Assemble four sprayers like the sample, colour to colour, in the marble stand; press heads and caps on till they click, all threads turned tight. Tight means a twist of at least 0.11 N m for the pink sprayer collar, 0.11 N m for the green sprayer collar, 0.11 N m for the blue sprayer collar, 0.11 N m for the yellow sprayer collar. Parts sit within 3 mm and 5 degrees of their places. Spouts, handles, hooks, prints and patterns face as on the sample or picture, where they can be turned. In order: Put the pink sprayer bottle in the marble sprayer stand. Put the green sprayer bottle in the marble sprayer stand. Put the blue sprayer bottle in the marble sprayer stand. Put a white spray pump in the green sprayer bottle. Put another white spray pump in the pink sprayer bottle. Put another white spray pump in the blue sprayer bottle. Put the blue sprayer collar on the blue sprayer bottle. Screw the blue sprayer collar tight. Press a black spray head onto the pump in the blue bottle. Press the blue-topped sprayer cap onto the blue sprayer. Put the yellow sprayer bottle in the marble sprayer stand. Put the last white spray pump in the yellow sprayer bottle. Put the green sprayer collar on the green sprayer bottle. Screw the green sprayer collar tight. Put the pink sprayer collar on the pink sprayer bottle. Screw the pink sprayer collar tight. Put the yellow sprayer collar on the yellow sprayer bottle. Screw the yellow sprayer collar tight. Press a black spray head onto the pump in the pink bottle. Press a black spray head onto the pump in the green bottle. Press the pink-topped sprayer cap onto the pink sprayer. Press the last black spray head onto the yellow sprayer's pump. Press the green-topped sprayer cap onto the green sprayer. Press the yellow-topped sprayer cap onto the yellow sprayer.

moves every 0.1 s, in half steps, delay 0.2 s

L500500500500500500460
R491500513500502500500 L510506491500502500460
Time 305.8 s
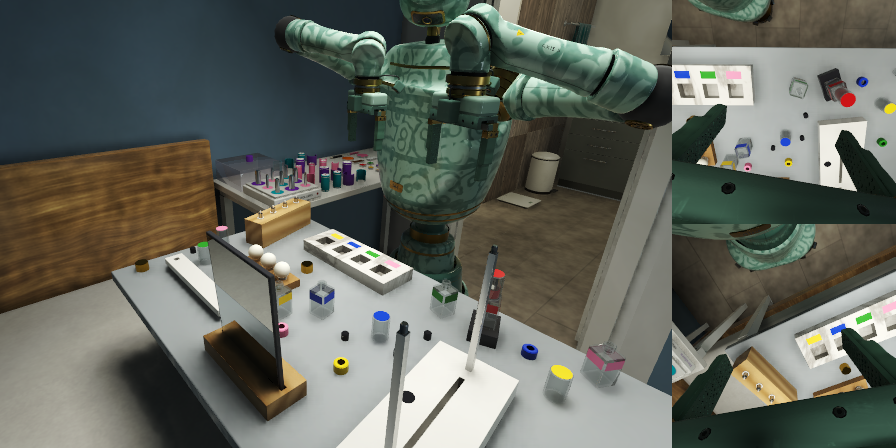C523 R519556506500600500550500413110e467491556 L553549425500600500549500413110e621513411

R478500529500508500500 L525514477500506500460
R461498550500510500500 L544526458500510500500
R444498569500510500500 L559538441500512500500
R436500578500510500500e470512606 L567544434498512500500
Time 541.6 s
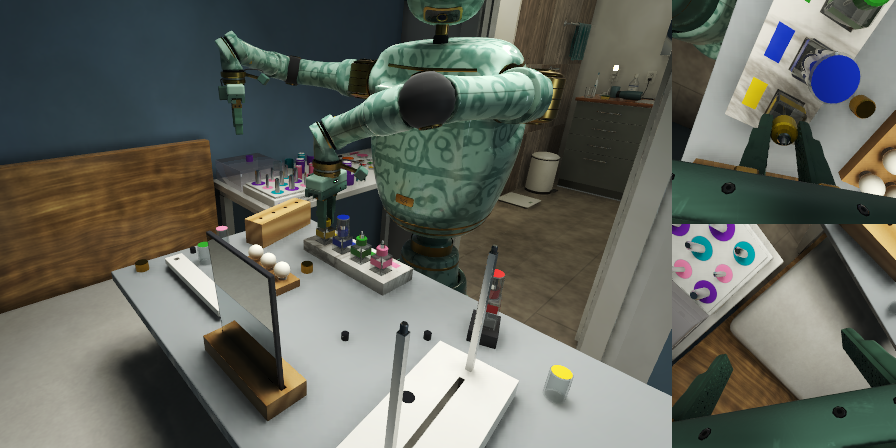C523 R427556547500600500529500404110e463517609 L495600475500600501438500422024e537519421

L502500498500610500500
L500500498500608500500
L500500500498608502500
L500500500498610502500
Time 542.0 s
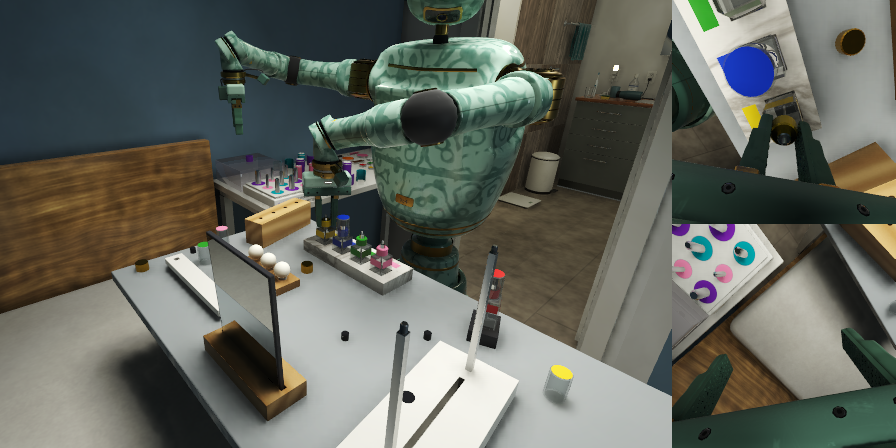C523 R427556547500600500529500404110e463517609 L495600475500600501400501493024e538525420

L500500500500610500500
L500500500500610500500
L500500500500610502500
L500500500500608502500
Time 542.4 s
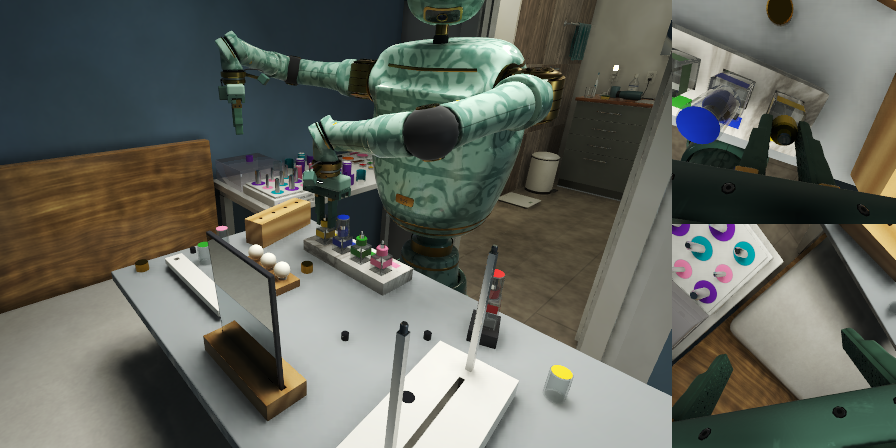C523 R427556547500600500529500404110e463517609 L495600475501600501428500569024e539531419

L500500500498608500500
L500500500498608500500
L500500500500608500500
L500500500500606500500
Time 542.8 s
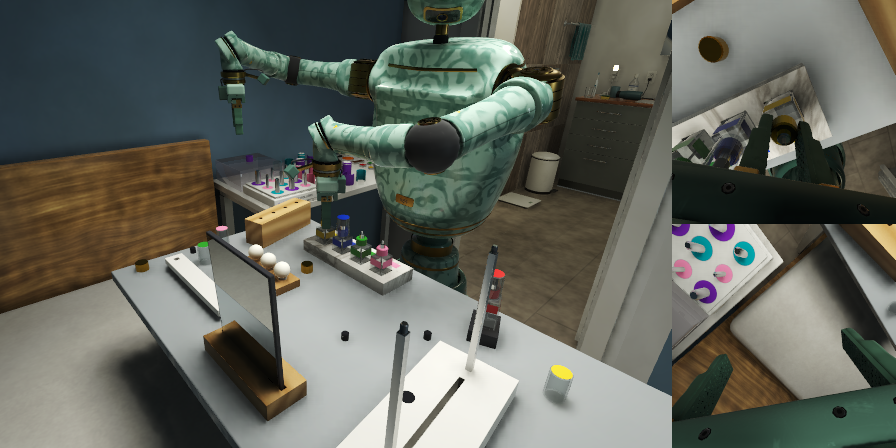C523 R427556547500600500529500404110e463517609 L495600475501600500514500599024e541538420

L500500500500600500500e508530504
L502500500500572500500
L502500500500532500500
hold
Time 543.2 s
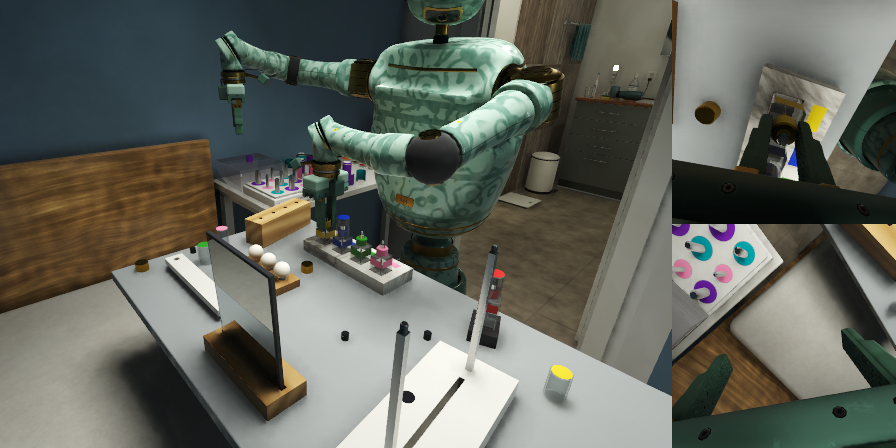C523 R427556547500600500529500404110e463517609 L495600475501600500574500567024e542543421

hold
L500500500500500500512
hold
hold
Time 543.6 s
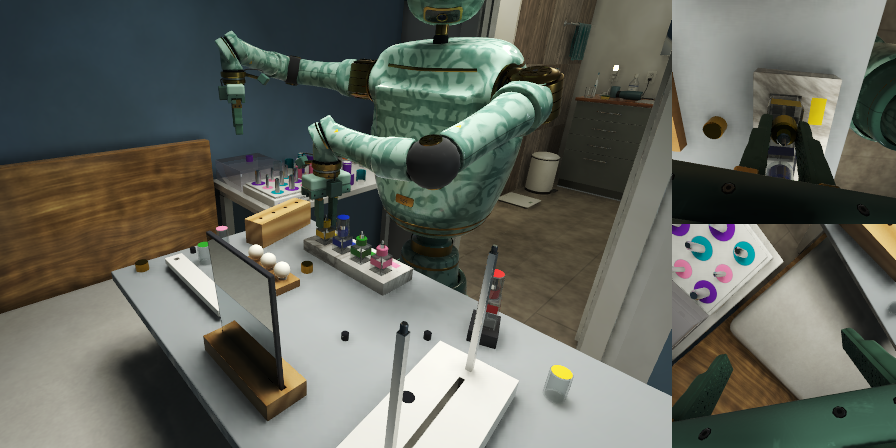C523 R427556547500600500529500404110e463517609 L495600475501600500583500556024e542544421

hold
L502498502500490500500
L502498502500450500500
L500498500500412502500
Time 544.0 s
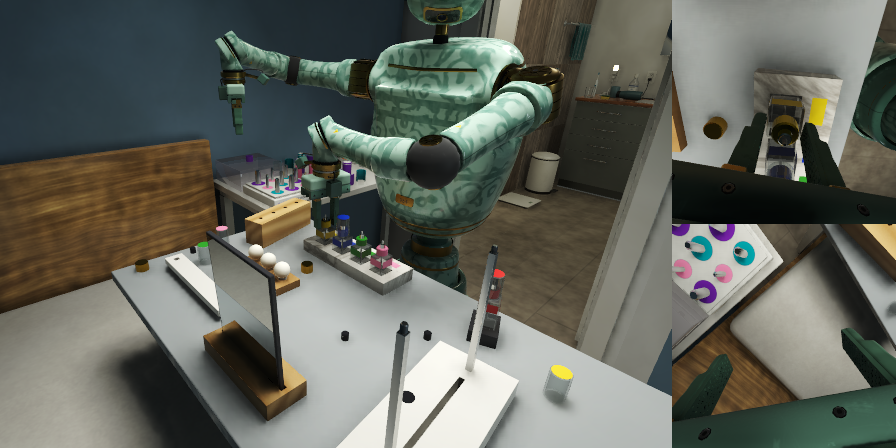C523 R427556547500600500529500404110e463517609 L495600475501600500582500557036e542544421

L500500500500398502500
L500500500500396500500
L502498500502394500500
L502498500502394500500
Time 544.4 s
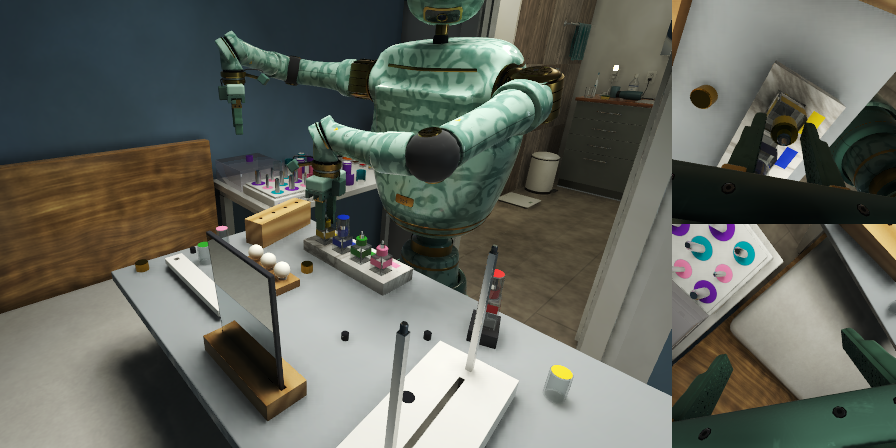C523 R427556547500600500529500404110e463517609 L495600475500600500541500591036e541540420

L502500500500396500500
L500498500500396500500
L500498500500396500500
L500500500500394500500
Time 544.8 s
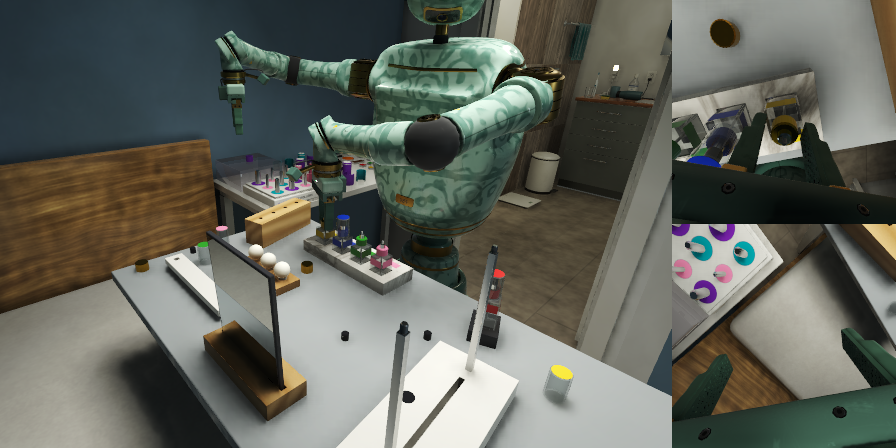C523 R427556547500600500529500404110e463517609 L495600475500600500453500588036e540533419

L500498500500396500500
L500498500500396500500
L502500502500394500500
L502498502502394500500
